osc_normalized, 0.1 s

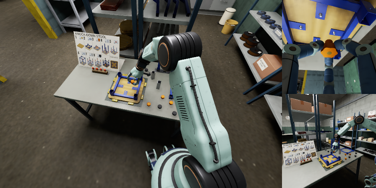R 582 147 140, 5 37 -93, -77 61 20, 21, tips 0 -19 145, 17 9 145, -16 9 145. Base. Camera 42 196 783, 54 -12 -84, -21 -98 0

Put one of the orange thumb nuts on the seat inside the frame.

[0.000, 0.000, 0.000, 0.000, 0.000, 0.000, 0.71, 0.000, 0.000, 0.000, 0.000, 0.000, 0.000, 0.000, 0.000, 0.000, 0.009, 0.038, -0.001]
